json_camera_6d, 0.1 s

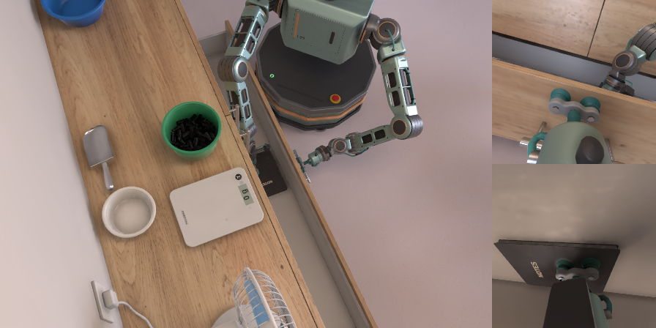R 33 22 2075, 19 51 84, -55 -66 52, 0. L 218 11 1942, -89 45 -9, -45 -81 38, 0. Camera 2018, 1 -42 -91
{"right": {"position": [0.033, 0.022, 2.075], "rotation": [-0.817, 0.556, -0.152, -0.545, -0.659, 0.518], "gripper": 0.000}, "left": {"position": [0.218, 0.011, 1.942], "rotation": [-0.099, -0.376, -0.921, -0.445, -0.811, 0.379], "gripper": 0.000}}

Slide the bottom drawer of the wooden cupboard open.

{"right": {"position": [0.032, 0.022, 2.078], "rotation": [-0.817, 0.558, -0.146, -0.545, -0.663, 0.513], "gripper": 0.040}, "left": {"position": [0.221, 0.008, 1.942], "rotation": [-0.097, -0.362, -0.927, -0.444, -0.818, 0.366], "gripper": 0.000}}
